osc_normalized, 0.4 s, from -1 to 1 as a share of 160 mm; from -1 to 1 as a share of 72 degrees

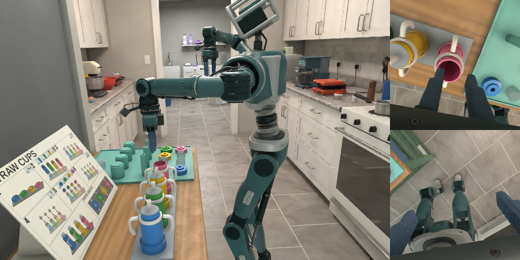R 316 -156 371, 0 0 -100, 0 -100 0, 110. L 290 520 186, -1 0 -100, 48 -88 0, 30. Base. Camera -205 1281 522, 38 -87 -30, -92 -39 -3

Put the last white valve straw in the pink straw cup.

[0.000, 0.000, 0.000, 0.000, 0.000, 0.000, -1.00, 0.340, -0.491, -0.010, 0.000, 0.000, 0.000, 0.46, 0.000, 0.000, 0.000]
